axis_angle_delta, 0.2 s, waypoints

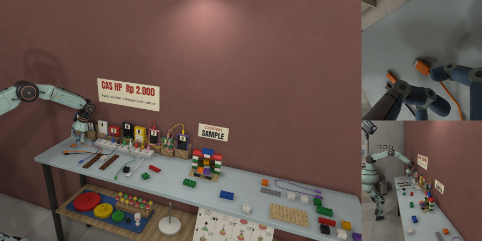R 472 -301 36, -17 36 -92, 41 -82 -40, 32, tips 0 28 103, 19 11 133, -19 11 133. Base. Camera -866 -1158 829, 91 13 -39, 15 -99 4

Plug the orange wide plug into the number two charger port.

position: 0.0 0.0 0.0; rotation: -0.07 0.97 0.24 0.1; gripper: 3.2; thumb: 0.0 0.0 -0.1; index: 0.0 0.0 0.0; middle: 0.0 0.0 0.0
base: 0.0 0.1 0.0
